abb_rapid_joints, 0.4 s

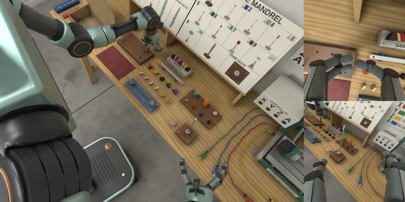R joints -41 58 102 -14 25 119, 409 -351 194, 75 55 -36, 66 -65 38, 126, tips 0 -75 146, 12 74 147, -12 74 147. L joints 27 0 61 -4 -79 104, 598 259 80, 16 8 -98, 24 -97 -4, 6, tips 0 12 129, 12 -11 131, -12 -11 130. Torso joints 931. Base. Camera 170 -336 927, 27 35 -90, 84 -54 4
T_ROB_R: MoveAbsJ [-41.1,57.9,101.9,-14.3,24.6,119.0], vmax, fine, tool0;
T_ROB_R: g_MoveTo 126.1;
T_ROB_R: Set_thumb [0.0,-74.9,145.6];
T_ROB_R: Set_index [11.5,73.6,146.7];
T_ROB_R: Set_middle [-11.5,73.6,146.7];
T_ROB_L: MoveAbsJ [27.1,0.4,61.5,-4.3,-79.0,104.3], vmax, fine, tool0;
T_ROB_L: g_MoveTo 5.6;
T_ROB_L: Set_thumb [0.0,11.9,129.5];
T_ROB_L: Set_index [11.5,-11.0,130.6];
T_ROB_L: Set_middle [-11.5,-10.6,130.4];
Set_torso [931.3];
Set_base [0.0,0.0,0.0];

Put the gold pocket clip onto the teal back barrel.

T_ROB_L: MoveAbsJ [28.7,-0.3,55.5,-5.6,-70.2,85.0], vmax, fine, tool0;
T_ROB_L: g_MoveTo 5.8;
T_ROB_L: Set_thumb [0.0,11.7,129.5];
T_ROB_L: Set_index [11.5,-10.8,130.6];
T_ROB_L: Set_middle [-11.5,-10.7,130.3];
Set_base [-0.2,0.2,0.0];
